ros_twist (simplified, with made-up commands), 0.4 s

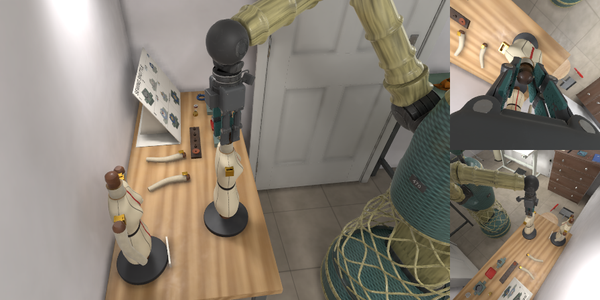R 793 -131 1150, 0 0 -100, -19 98 0, 26. Base. Camera 953 426 1614, -20 -71 -67, -96 27 0

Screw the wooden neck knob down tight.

twist: {linear: {x: 0.000, y: 0.002, z: 0.002}, angular: {x: -0.01, y: -0.01, z: -1.99}}
gripper: {position: 0.014}
cmd_vel: {linear: {x: 0.000, y: 0.000}, angular: {z: 0.000}}
